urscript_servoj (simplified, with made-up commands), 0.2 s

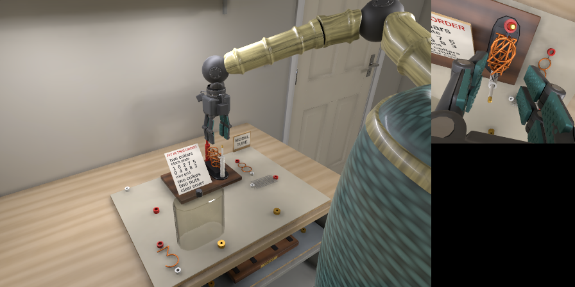R joints 114 15 65 93 -67 -71 57, 738 93 184, 0 0 -100, 21 -98 0, 50. Torso joints 677. Base. Camera -105 398 648, 82 -29 -49, -34 -94 -2
servoj([1.9829, 0.2638, 1.1289, 1.6279, -1.1667, -1.2459, 0.9948])
rq_move(142)
set_torso([0.677])
set_base([0.000, 0.000, 0.0000])

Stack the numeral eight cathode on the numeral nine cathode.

servoj([2.0101, 0.3162, 1.1276, 1.6586, -1.1573, -1.2629, 0.9880])
set_base([0.000, 0.000, -0.0001])
